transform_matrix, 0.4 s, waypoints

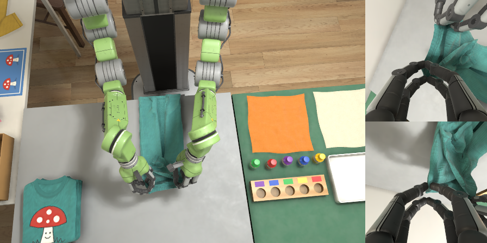R 606 -98 145, 44 19 -88, -45 89 -3, 0, tips 18 -1 147, 18 15 146, -18 6 147, -18 -4 147. L 598 32 143, 37 -30 -88, -89 -37 -25, 0, tips 19 2 146, 18 -7 148, -18 -4 147, -18 9 146. Base. Camera 725 21 1179, -32 3 -95, 10 99 0
right matrix: -0.778 -0.449 0.440 0.606 -0.409 0.893 0.187 -0.098 -0.477 -0.034 -0.878 0.145; gripper: 0.000; thumb: 0.018 -0.001 0.147; index: 0.018 0.015 0.146; middle: -0.018 0.006 0.147; ring: -0.018 -0.004 0.147
left matrix: 0.251 -0.894 0.371 0.598 -0.876 -0.373 -0.305 0.032 0.411 -0.249 -0.877 0.143; gripper: 0.000; thumb: 0.019 0.002 0.146; index: 0.018 -0.007 0.148; middle: -0.018 -0.004 0.147; ring: -0.018 0.009 0.146
base: 0.000 0.000 0.000

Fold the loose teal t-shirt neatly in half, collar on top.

right matrix: -0.773 -0.406 0.487 0.579 -0.376 0.912 0.164 -0.098 -0.511 -0.056 -0.858 0.173; thumb: 0.018 0.015 0.138; index: 0.018 -0.007 0.137; middle: -0.018 -0.018 0.134; ring: -0.018 0.020 0.133
left matrix: 0.162 -0.898 0.410 0.568 -0.901 -0.304 -0.309 0.031 0.402 -0.319 -0.858 0.170; thumb: 0.019 -0.029 0.124; index: 0.018 0.039 0.112; middle: -0.018 0.040 0.111; ring: -0.018 -0.032 0.116
